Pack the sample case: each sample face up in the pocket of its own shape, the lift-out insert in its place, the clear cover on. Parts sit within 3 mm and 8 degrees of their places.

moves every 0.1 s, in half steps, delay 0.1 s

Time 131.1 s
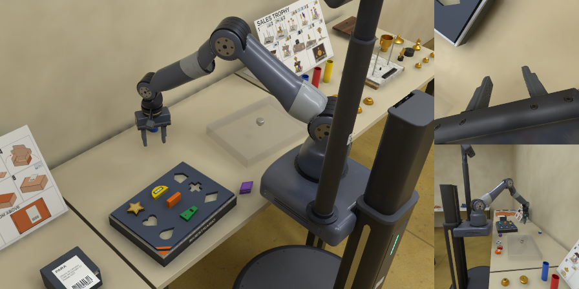C541 R455789585499600500409499458054e517678560

R489500603501432501500
R488502605501432501500
R488508608500432500500
R488522608500434500500
R486538606501436501500
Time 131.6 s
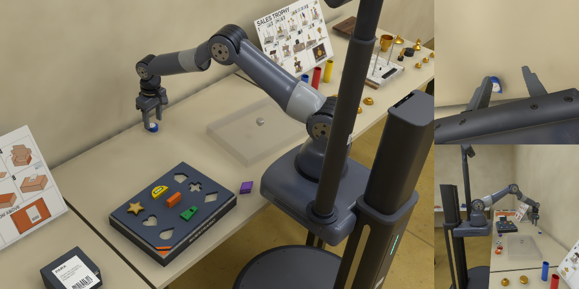C541 R451792614499600499452499412054e516694575

R489548584501444501500
R495550545503460500500
R500540520503476500500
R500518506
hold
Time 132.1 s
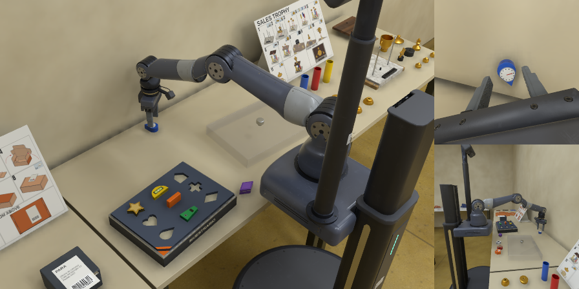C541 R449803626500600500482500402054e514712582

hold
hold
hold
R500506500
R500516500499498501500
R501524499
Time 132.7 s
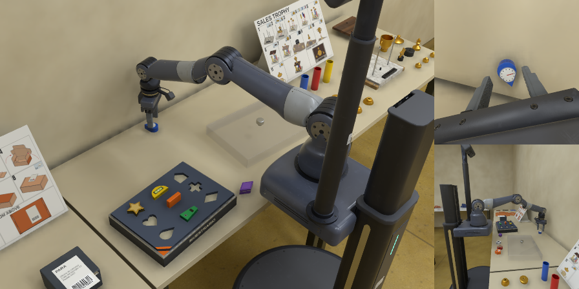C541 R449805626499600500482500402054e514714582

R501524499501500501500
R501520499
R503512500
R503506500
hold
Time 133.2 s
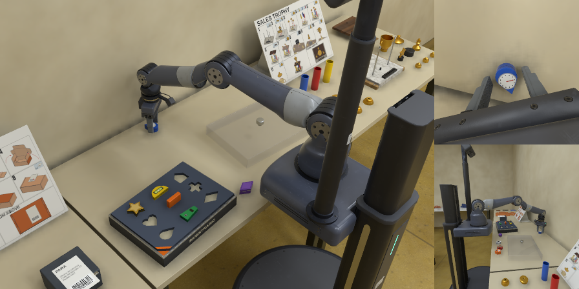C541 R449809626499600501483501402054e514717582

hold
R503498500500500500460
R503498500500500500460
R503498500500500500460
R501498499500500500461
hold
